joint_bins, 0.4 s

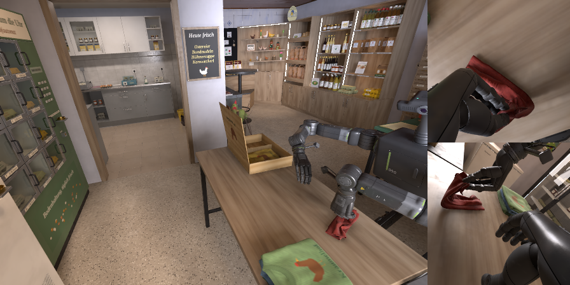R joints 99 67 -84 107 122 -47 -40, 500 -185 902, 12 29 -95, 35 88 31, 62, tips 15 8 124, 21 85 125, 4 85 125, -12 86 121, -28 88 109. L joints 100 20 -80 83 99 -102 74, 462 32 881, -73 -12 -67, -67 -10 74, 0, tips 15 -36 125, 22 -51 126, 4 -51 126, -13 -47 122, -27 -49 109. Torso joints 169. Base. Camera 1169 528 1543, -23 -88 -42, -96 28 -6

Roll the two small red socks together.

128 128 128 128 128 128 128 165 128 128 128 128 128 128 128 128 128 128 128 128 128 128 128 124 126 128 114 131 127 124 0 128 128 128 128 128 128 128 128 128 128 128 128 128 128 128 128 128 128 128
